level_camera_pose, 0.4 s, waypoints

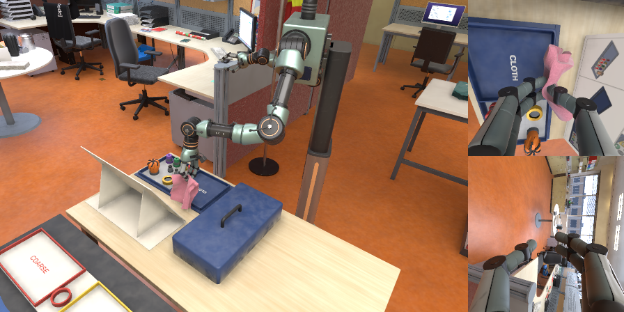R -27 594 1883, -91 31 28, -30 -95 9, 28, tips 0 -23 146, 12 22 146, -12 23 147. L -160 847 1112, -8 99 -10, -60 -13 -79, 0, tips 0 9 145, 12 -6 147, -12 -5 146. Base. Camera 966, 2 55 84, 100 -4 0
R493649721409531528470405509028t500500500i500500500m500500500 L460712528492599490440487421000t500500500i500500500m500500500 B500500500

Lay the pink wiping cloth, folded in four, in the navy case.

Rm500501499 L471723543477592469445461426000t500476486i500519490m500519490
